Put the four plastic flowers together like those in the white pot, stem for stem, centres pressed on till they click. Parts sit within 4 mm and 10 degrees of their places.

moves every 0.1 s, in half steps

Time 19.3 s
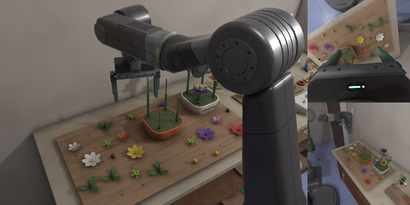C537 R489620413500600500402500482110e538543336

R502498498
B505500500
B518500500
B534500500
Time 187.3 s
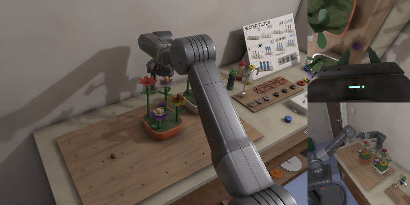C537 R510673498495600492414500551055e529585416

R518570504500530500500
R514564502500524500500
R510544500500516500500
R506528500500508500500
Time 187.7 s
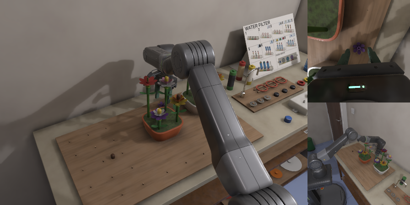C537 R513687499494599492425501566055e530590419

hold
R502502498
hold
hold
hold
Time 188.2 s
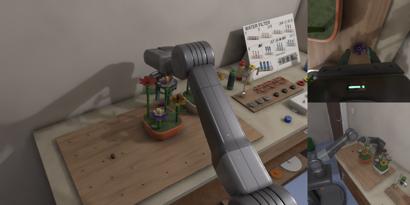C537 R513689499494600492425501567055e530591420

R502506498
R502516498
R502520498
R500518500502500502489
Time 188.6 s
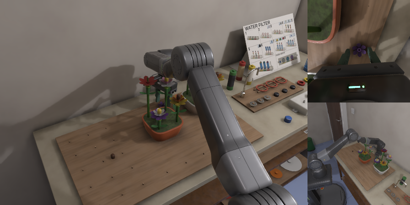C537 R513692499494599492425501567055e530593420

R500512498
R502506498
hold
hold
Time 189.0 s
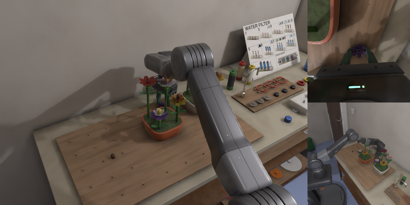C537 R513694499493600493425500567044e530593421

R500498498500500500496
hold
hold
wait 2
R500466498
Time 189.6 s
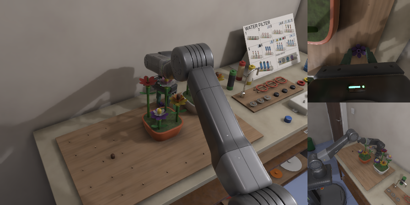C537 R513694499493600493425500567043e530593421

R498432500500498500500
R492408502
R486400502500498500500
R482396498
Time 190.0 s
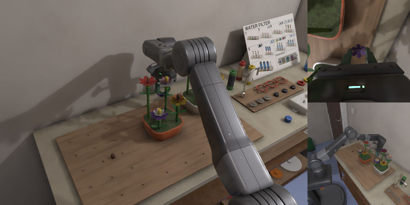C537 R511676499493600493424500566043e531586417

R482396492500498500500
R480398482
R478398472
R477402462
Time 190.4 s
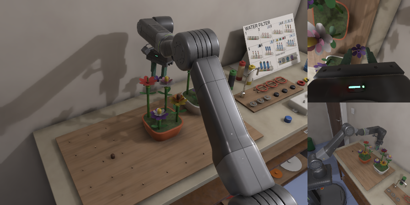C537 R506653496493600493424500565043e530577411

R479406454
R481414442
R483420434
R481434420
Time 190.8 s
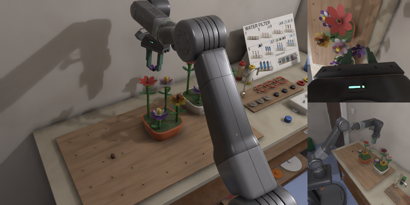C537 R502634484493600493424500565043e530565399

R481452412
R483472416
R487488428
R491498450
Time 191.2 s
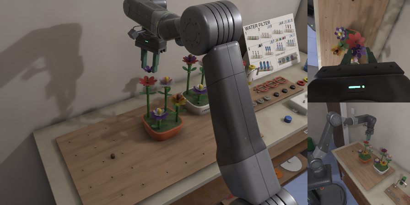C537 R498627466494600493424500565043e532553384

R496500470
R498500486
hold
R502498498
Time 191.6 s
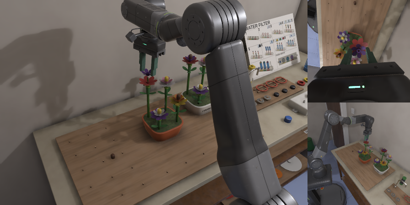C537 R497627462493600493424500565043e533551381

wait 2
R502504498
R502510498
R502512498
R502510498
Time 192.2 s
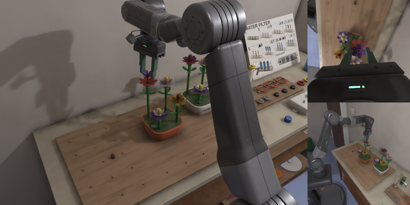C537 R497629462493600493424500565043e533551382

R502510498
R502512498
R502516498
R502516498
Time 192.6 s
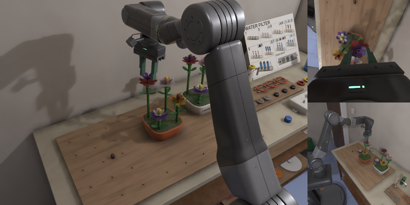C537 R497632462493600493424500565043e532552382

R502510498
R502506498500500500510
R502504498
R502500498
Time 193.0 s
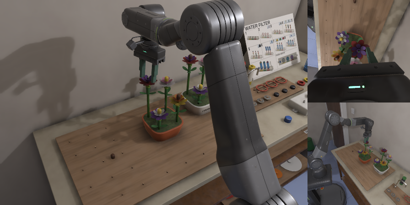C537 R497634462494600493424500565053e532552383

hold
hold
hold
R500482496
R496470492500500500476
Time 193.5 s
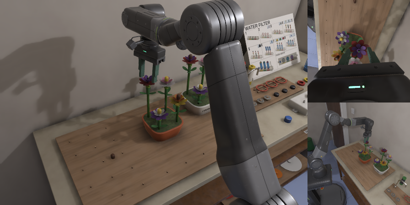C537 R497633462493600493424500565053e532552382

R484478474
R469494456
R457512441502500498500
R449528433
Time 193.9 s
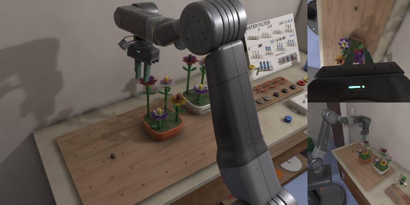C537 R490632454494600493424500565029e531549376

R447544431502500498500
R449552433502502498500
R451558433504500498500
R453564437504500498500
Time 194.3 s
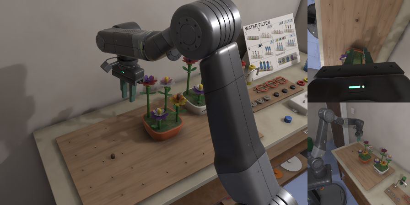C537 R478643439496600495424500565029e526548370

R455572441502500498500
R459576445502500498500
R463580451504500498500
R469586456
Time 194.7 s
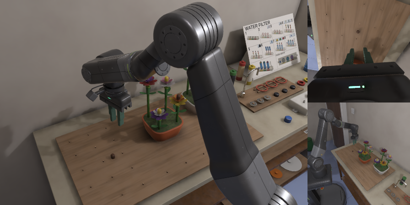C537 R469660427499600498424500565029e518551368

R473590464502500500500
R480590472504500498500
R490582480
R496566488
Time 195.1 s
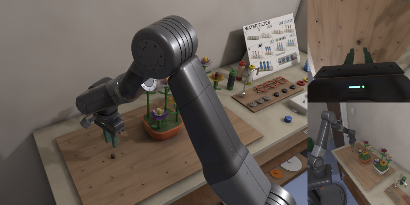C537 R464680421500600500424500565029e507558370

R500546494
R500528498
hold
R502500498
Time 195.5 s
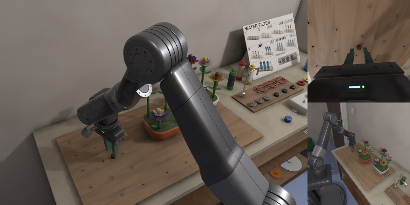C537 R463688420500600500424500565029e504561372

hold
hold
hold
R502510498
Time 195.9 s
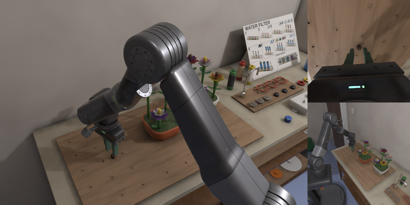C537 R463688420500600500424500565029e504561372

R502520498
R502524498
R502520500500500500489
R502514500
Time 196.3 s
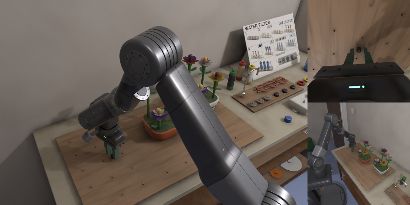C537 R463693420500600500424500565029e502564373

R502508498
hold
hold
R502498500500500500483
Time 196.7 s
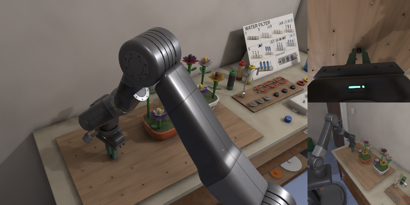C537 R463694420500600500424500565015e501564374

hold
hold
hold
R502468500
R504436500
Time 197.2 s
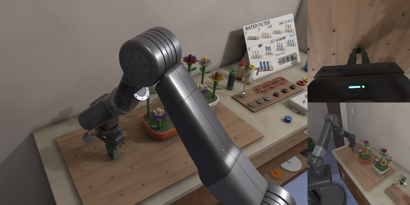C537 R463692420500600500424500565015e502563373

R510414506
R514406514
R520402522
R524404528
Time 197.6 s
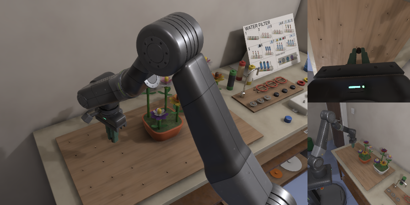C537 R466672423500600500424500565015e512554368

R531408534
R535414539
R539418545
R541420547
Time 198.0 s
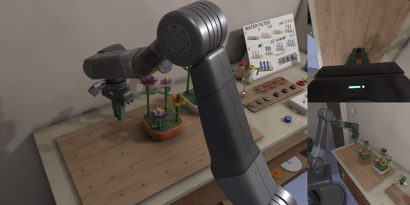C537 R473652432500600500424500565015e521549367

R543424551
R547428555502500500500
R551434557
R551436559
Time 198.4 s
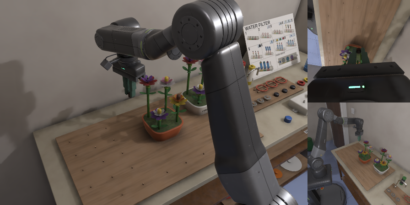C537 R483636445500600500424500565015e528547370

R553444563
R553454563
R549470555
R539486543
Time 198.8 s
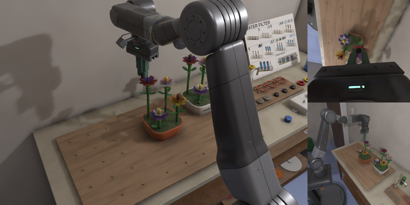C537 R494626459500600500424500565015e531548376

R524500528
R512508512
R506506502
hold
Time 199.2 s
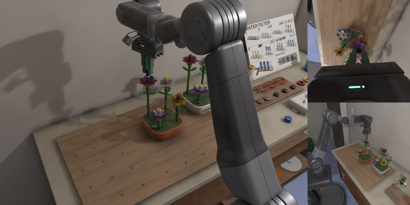C537 R497627463500600500424500565015e532550379

hold
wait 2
R500504498
R500510498
R502512498
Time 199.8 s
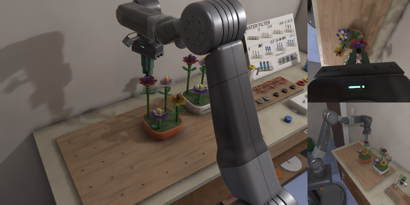C537 R497629463500600500424500565015e532550379

R502510500
R502510500
R502510498
R502514498
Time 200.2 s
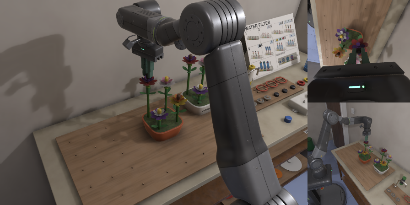C537 R497630463500600500424500565015e532550379

R502520498
R502518498
R502524498
R502526498
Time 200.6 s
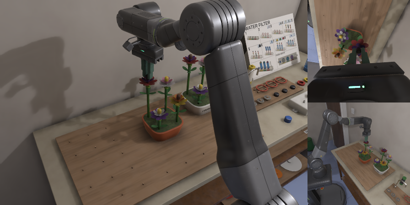C537 R497632463500600501424499565015e531550379

R502528498
hold
hold
hold
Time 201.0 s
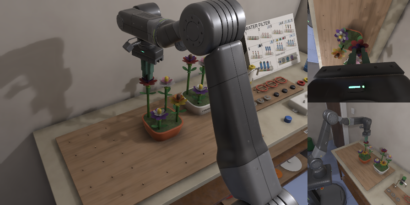C537 R497633463500600501424499565016e531551380

hold
hold
R504508498
R504502498
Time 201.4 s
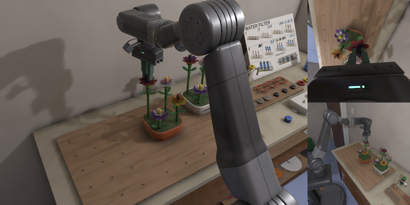C537 R497633463500600501424499565015e531551380

R504498498
R504494498
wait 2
R504496498500500500510
hold
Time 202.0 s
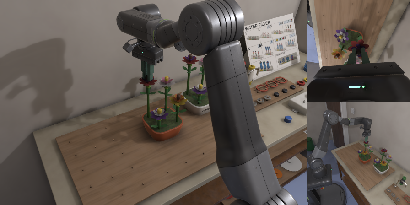C537 R497633463500600500424500565015e531551380

R504498498
hold
hold
hold
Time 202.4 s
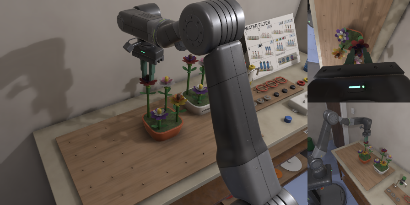C537 R497633463500600500424500565025e531550380

hold
hold
R502482498500500500540
R502460496500500500540
R506440486500500500540
